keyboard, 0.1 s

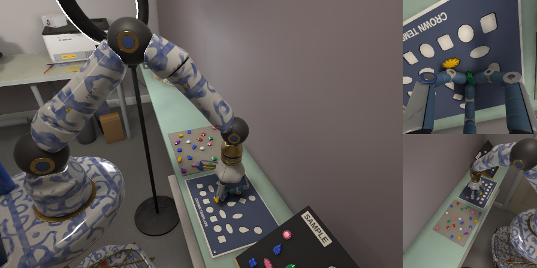R 90 621 500, 0 100 -1, 55 1 84, 16, tips 0 -16 132, 14 8 133, -13 7 132. Base. Camera 1467, 1 60 80, 100 -1 0

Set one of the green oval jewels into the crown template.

> x15
